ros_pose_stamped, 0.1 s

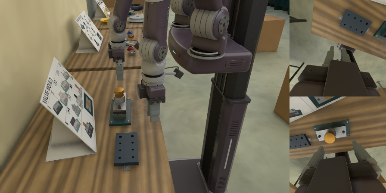R 382 -28 202, 1 0 -100, -1 -100 0, 94. L 269 353 220, 0 -1 -100, 17 -99 1, 26. Base. Camera 337 967 658, -6 -86 -51, -100 8 -2
right_pose: {position: {x: 0.3819, y: -0.0278, z: 0.2017}, orientation: {x: -1.000, y: 0.003, z: -0.003, w: 0.002}}
right_gripper: {position: 0.0940}
left_pose: {position: {x: 0.2694, y: 0.3533, z: 0.2204}, orientation: {x: 0.996, y: 0.085, z: 0.000, w: 0.003}}
left_gripper: {position: 0.0258}
base: {forward: 0.0000, left: 0.0000, turn_left: 0.000}

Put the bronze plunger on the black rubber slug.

right_pose: {position: {x: 0.3802, y: -0.0322, z: 0.2009}, orientation: {x: -1.000, y: 0.004, z: 0.000, w: 0.000}}
left_pose: {position: {x: 0.2696, y: 0.3534, z: 0.2204}, orientation: {x: 0.996, y: 0.085, z: 0.000, w: 0.003}}
